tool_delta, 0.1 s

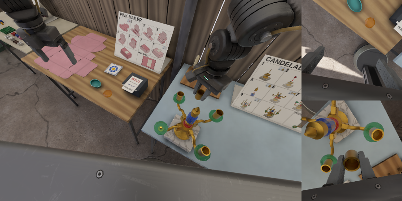R 191 384 277, 0 100 1, -58 0 82, 28. L -366 319 402, 0 100 0, 99 0 -12, 110. Base. Camera 633, 0 84 54, 100 0 0

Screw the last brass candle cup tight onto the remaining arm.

R556524498500501453472 L500500500 B500500500
